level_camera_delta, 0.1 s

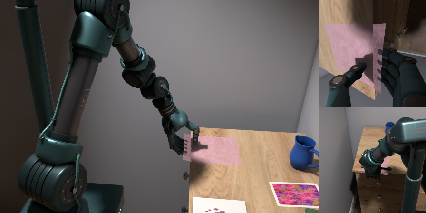R 110 664 968, 50 87 -5, -86 50 8, 23, tips 0 -24 144, 35 18 146, 12 18 147, -12 18 147, -35 18 147. Camera 1532, 0 47 88, 100 -1 0

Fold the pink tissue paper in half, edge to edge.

R497500500500500500491t500505500i500495500m500495500r500495500l500495500
